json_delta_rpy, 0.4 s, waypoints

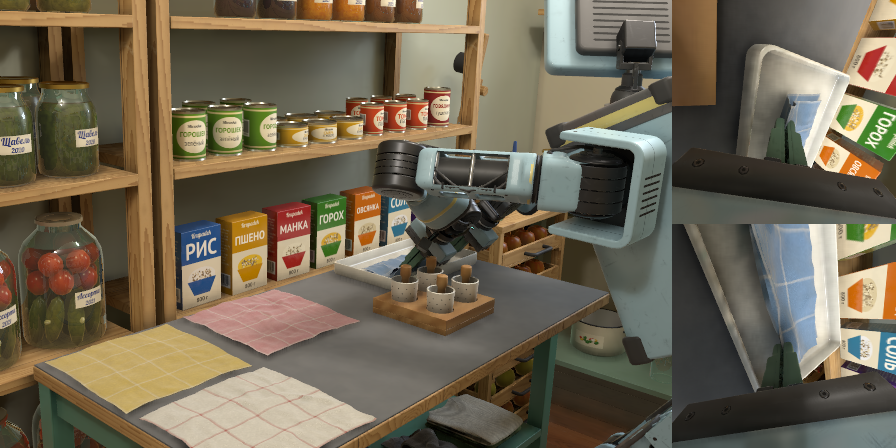R 551 -82 34, 64 2 -77, 77 1 64, 2. L 552 98 34, 64 1 -77, 77 1 64, 2. Base. Camera -463 1503 575, 64 -73 -25, -75 -67 3

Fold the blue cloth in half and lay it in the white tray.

{"right": {"position": {"x": -5.5, "y": 0.0, "z": -6.7}, "rotation": {"roll": 0.0, "pitch": 0.9, "yaw": 0.0}}, "left": {"position": {"x": -4.6, "y": -0.2, "z": -7.0}, "rotation": {"roll": -0.1, "pitch": 0.9, "yaw": -0.1}, "grip": 0.03}, "base": {"forward": -0.1, "left": 0.2, "turn_left": 0.0}}
